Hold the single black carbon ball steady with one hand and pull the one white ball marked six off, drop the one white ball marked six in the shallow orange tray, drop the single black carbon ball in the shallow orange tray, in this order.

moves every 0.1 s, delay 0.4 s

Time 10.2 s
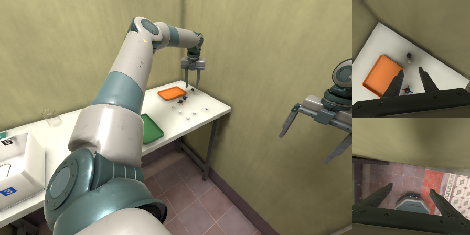C537 R609600336500600500557500418128e615548252 L522600460503599515598500478052e472522380

hold
hold
L500506501500502500491
L500514503499504500480
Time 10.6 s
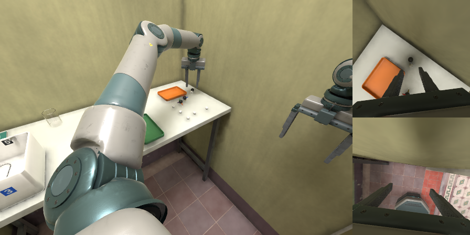C537 R609600336500600500557500418128e615548252 L523601463503599517598500482052e475524380

L500525506498505500500
L501531507498505500500
L501529506
L501522503499502500500e514517502
L500514501e512510501
L500508500e510505499
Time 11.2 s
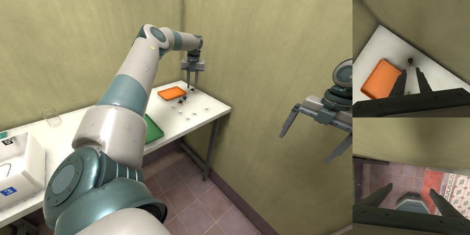C537 R609600336500600500557500418128e615548252 L523606465503599515597500478032e478530382

hold
hold
hold
L499500498500500500468
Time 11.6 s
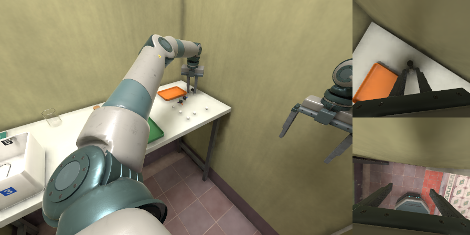C537 R609600336500600500557500418128e615548252 L523613466504599513597500475032e481534382

hold
hold
hold
hold
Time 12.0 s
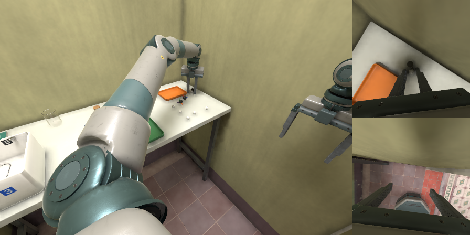C537 R609600336500600500557500418128e615548252 L523613466504599514597500475032e482534382

hold
L500500498
hold
L500500496
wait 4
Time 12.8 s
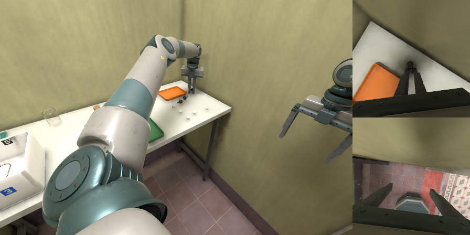C537 R609600336500600500557500418128e615548252 L523614466504599514597500475016e482534382

R489498506504500502495 L499488496
R477494514508500505486 L498476492
R461490525513500509500 L497462481499503499500
R450487532516500511491 L496458467497507497500
R442485537518500513500 L495462453494512495500
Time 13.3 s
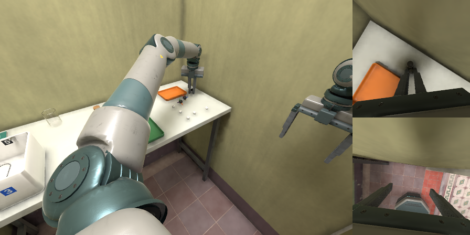C537 R609600337500600500557500418124e615548252 L523613466504599513597500475016e481533382

R439484539519500514491 L494469442491516494500
R439483539520500514500 L493475435489519493500
R439483539520500514491 L494478431489520493500e446487490
R440482539520500514500 L493479429489520492500e448493491
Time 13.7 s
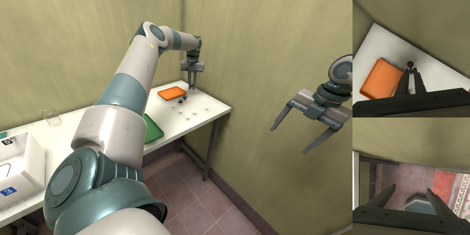C537 R597597345491599514557517419105e614549253 L522602460506599512596498471016e475525380

R440481539520500514490 L493479428488520492500
R440481539520500514500 L493479429488520492500
R440481538520500514491 L492479429488520492500
R440481538521500514500 L492478429489520493500
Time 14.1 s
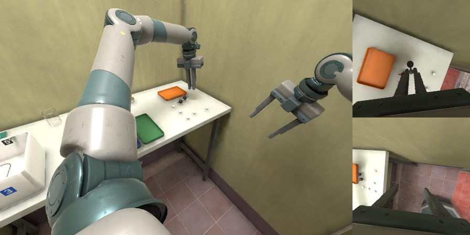C537 R574591360474589537551545427087e612555256 L520593436516599498586485451016e451515376

R441480538521500514491 L492479431489520493500
R441480538521500514500 L493481439490518494500
R443480536520500514495e472531519 L494485450491515495500
R449482531517500512500 L495489463493511496500
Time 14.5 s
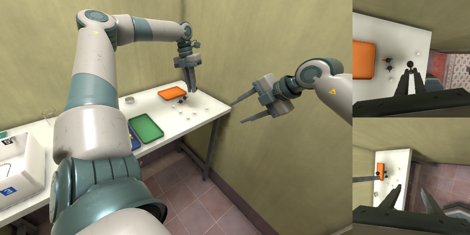C537 R554584373461574555542567439068e608562260 L518586414523596482571471436016e436518373

R459485525514500510500 L496493474495507497500
R471489518511501507500 L498495484
R479493512508501505500
R488496506505500503500 L500499496499501500500
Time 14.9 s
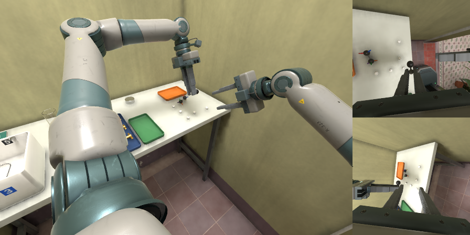C537 R535578386451554569531584456054e600572266 L516580396524592469556461427016e428522372

R494498502503500502497
R499500500501500501497
hold
R500500499
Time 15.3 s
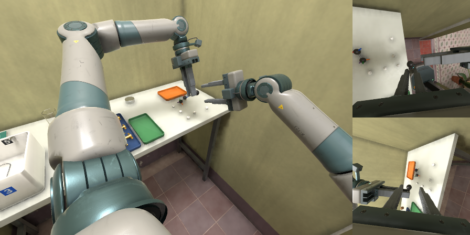C537 R527575391448543574525590465054e595576268 L515579393525591466553458427016e426523371

hold
hold
hold
hold
hold
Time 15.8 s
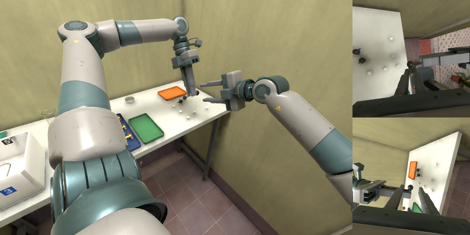C537 R527574391448542574524591465051e595576268 L515579392524591465553458427016e427523371

R500501497
hold
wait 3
R492503507500500500493
R486507516500500500489
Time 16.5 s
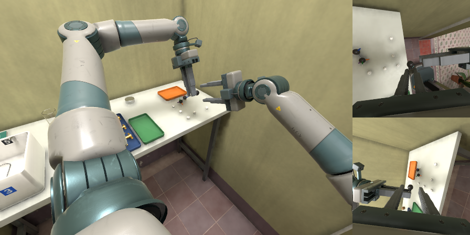C537 R527575391448542574524591465051e595576268 L515579392524591465553458427016e427523371

R482510520
R484510519
R490508513
R493505509
hold
